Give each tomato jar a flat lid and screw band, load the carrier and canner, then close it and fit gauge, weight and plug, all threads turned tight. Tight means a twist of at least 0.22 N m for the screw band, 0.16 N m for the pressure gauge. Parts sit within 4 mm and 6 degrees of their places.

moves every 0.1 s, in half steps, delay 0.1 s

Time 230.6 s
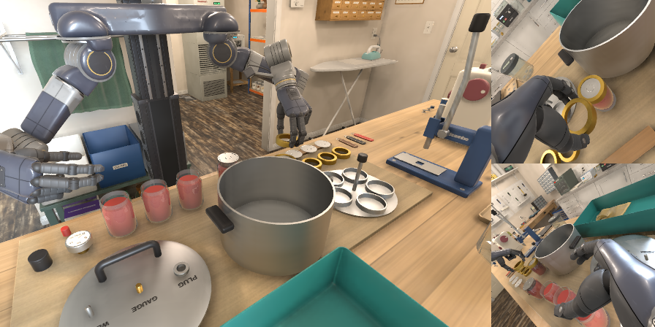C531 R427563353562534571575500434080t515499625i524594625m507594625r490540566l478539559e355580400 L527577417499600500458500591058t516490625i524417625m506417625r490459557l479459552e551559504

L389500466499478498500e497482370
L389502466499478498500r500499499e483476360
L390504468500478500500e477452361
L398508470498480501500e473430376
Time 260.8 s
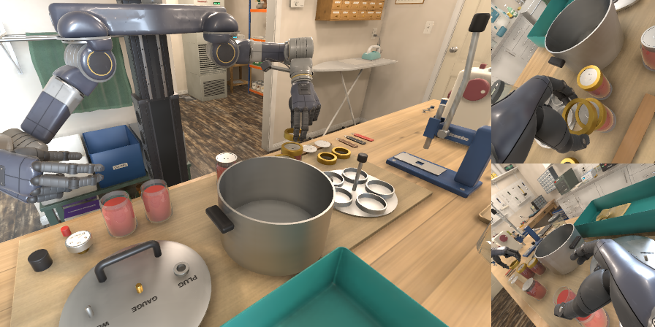C531 R427563353562535570575500434079t515500625i524594626m506594625r490540566l479539560e356580400 L533577422500600500489500599058t515491625i524417625m506418625r490459557l478459552e554533521

L385500457498456501500r499499499e521460354
L384502455498454501500e503466320
L384504455498454501500e480476304
L386504456498456501500e452484306
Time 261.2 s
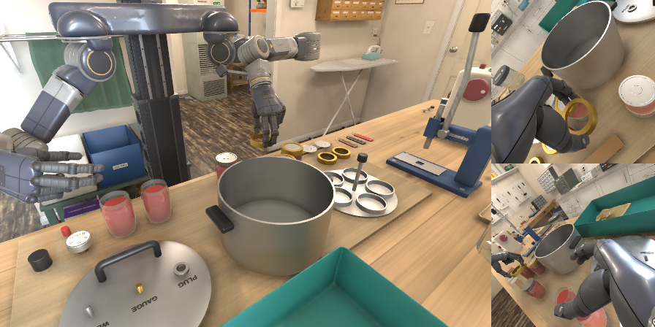C531 R427563353562535570575500434079t515500625i524594626m506594625r490540566l479539560e356580400 L508577413500600500458500591058t515491625i524417625m506418625r490458556l478458551e555526484

L406512467498466501500e439496344
L432516478500476500500e445506392
L466512492500486500500e468504445
L488504501
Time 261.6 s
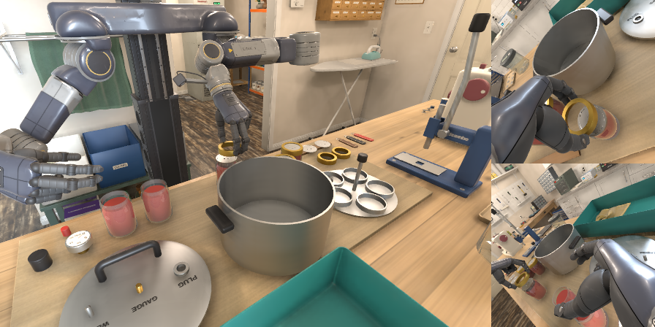C531 R427563352562535570575500434079t515500625i524594626m506594625r490540566l479539560e356580400 L489580406500600500438500578058t515491625i524417625m506418625r490458556l478458551e544525459

L501500504
hold
hold
hold
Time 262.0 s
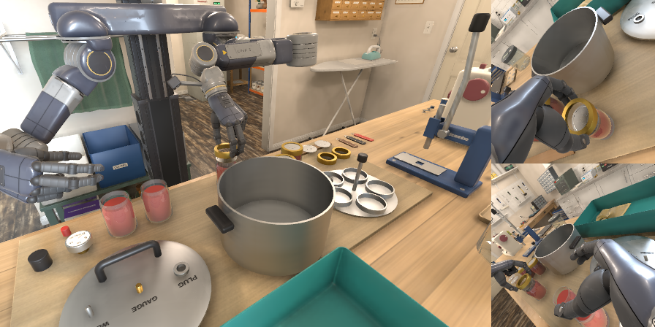C531 R427563353562535570575500434079t515500625i524594626m506594625r490540566l479539560e356580400 L489581406500600500437500578058t515491625i524417625m506418625r490458556l478458551e544525459

L495506511485500488500
L492510517474500479500t500478497r500499499
L491510516475500481500
L496510508484500487500
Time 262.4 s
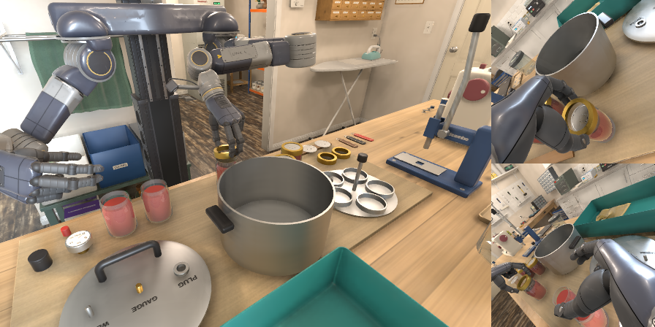C531 R427563352562535570575500434079t515500625i524594626m506594625r490540566l479539560e356580400 L488582407510599488438515577058t515491624i524418625m506418625r490457556l478458551e540525454

L502508499
L508504494501500502500
L508504494511500509500e518498519
L507506496520500516500e518498524
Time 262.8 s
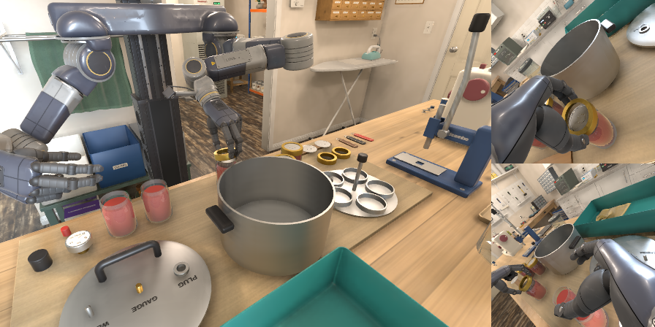C531 R427563352562535570575500434079t515500625i524594626m506594625r490540566l479539560e356580400 L489584406512598485438519576058t514491624i524418625m506419625r490457556l478458551e541526455

L507508496521500517500
L505508497518500517500
L503508501509500511500
L499510503
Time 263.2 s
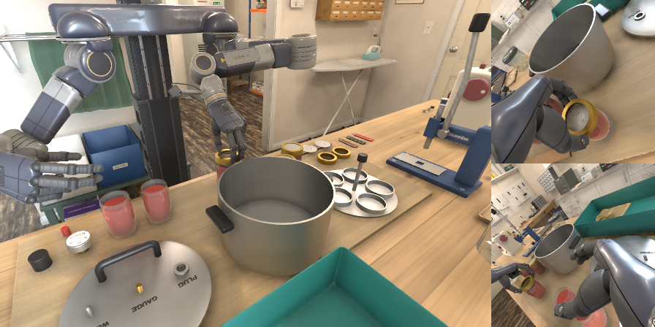C531 R427563352562535570575500434079t515500625i524594626m506594625r490540566l479539560e356580400 L489586405500600500437500578058t514491624i524418625m506419625r490457556l478458551e544528459

L499506506500500500500
hold
hold
hold
